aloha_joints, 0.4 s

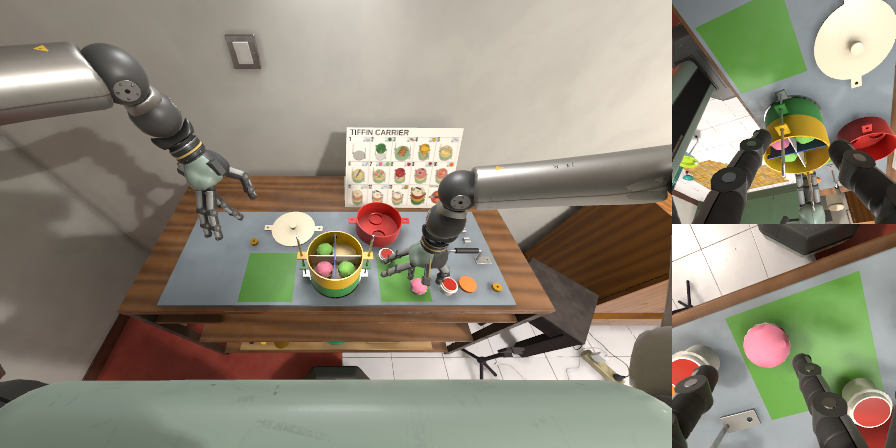R joints 102 44 -124 120 -65 -2 86, 415 -234 93, -7 -1 -100, 26 97 -3, 59, tips 0 -61 145, 23 93 137, 0 15 157, -23 92 137. L joints 124 51 -125 103 -64 37 -61, 509 236 282, -10 -36 -93, 90 -42 6, 45, tips 0 44 145, 23 -92 137, 0 -18 157, -23 -92 137. Torso joints 800. Base. Head 0 52. Camera 130 0 700, 61 0 -79, 0 -100 0
[2.171, 0.887, -2.181, 1.801, -1.115, 0.640, -1.070, 0.36, 0.000, 0.044, 0.145, 0.023, -0.092, 0.137, 0.000, -0.018, 0.157, -0.023, -0.092, 0.137, 1.780, 0.777, -2.171, 2.087, -1.137, -0.029, 1.506, 0.46, 0.000, -0.061, 0.145, 0.023, 0.093, 0.137, 0.000, 0.015, 0.157, -0.023, 0.092, 0.137, 0.800, 0.000, 0.000, 0.000, -0.001, 0.907]

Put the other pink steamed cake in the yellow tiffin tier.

[2.171, 0.886, -2.182, 1.800, -1.115, 0.640, -1.070, 0.36, 0.000, 0.045, 0.145, 0.023, -0.092, 0.137, 0.000, -0.018, 0.157, -0.023, -0.092, 0.137, 1.750, 0.775, -2.180, 2.061, -1.117, -0.051, 1.483, 0.48, 0.000, -0.064, 0.145, 0.023, 0.095, 0.135, 0.000, 0.015, 0.157, -0.023, 0.092, 0.137, 0.800, 0.000, 0.000, 0.000, 0.001, 0.907]
